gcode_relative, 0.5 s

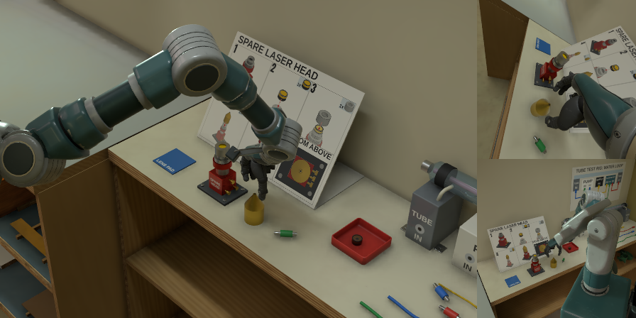R 427 -505 102, 1 -1 -100, 83 55 1, 59, tips 14 10 124, 24 84 125, 6 84 125, -10 40 66, -22 39 59. Base. Camera -966 -790 1222, 78 18 -59, 24 -97 1

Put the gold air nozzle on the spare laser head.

G91 G1 X-0.7 Y0.1 Z-39.1 A0.0 B0.0 C0.0 S59.6
